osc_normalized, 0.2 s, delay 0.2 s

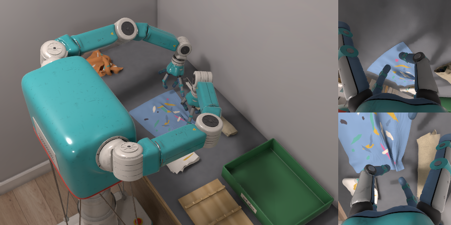R 502 1 94, -5 17 -98, 68 -71 -16, 30, tips 0 -22 123, 96 0 108, 0 22 123, -93 0 111. L 531 210 48, -33 -6 -94, 94 -1 -33, 30, tips 0 21 123, 96 0 108, 0 -22 123, -97 0 108. Base. Camera -270 -937 1484, 37 53 -76, 83 -55 2

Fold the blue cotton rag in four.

[-0.003, -0.009, 0.019, -0.035, 0.010, -0.211, 0.53, 0.000, 0.000, 0.000, 0.000, 0.000, 0.000, 0.000, 0.000, 0.000, 0.000, 0.000, 0.000, -0.002, 0.012, 0.040, 0.016, -0.036, 0.000, 0.52, 0.000, 0.000, 0.000, 0.000, 0.000, 0.000, 0.000, 0.000, 0.000, 0.000, 0.000, 0.000, 0.000, 0.000, 0.000]
